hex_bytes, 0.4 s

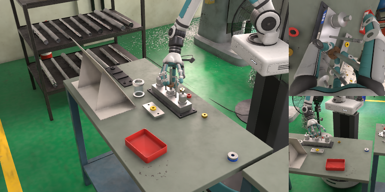R 106 752 1294, -16 78 -61, -98 -20 1, 31, tips 0 -25 147, 95 -31 142, 11 16 144, -15 22 147, -95 -31 142. Base. Camera 857, -2 54 84, 100 3 0

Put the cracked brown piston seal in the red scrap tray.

A938D14B6800800800E418007F480E7E880781080080080080280C80581D808811800800800
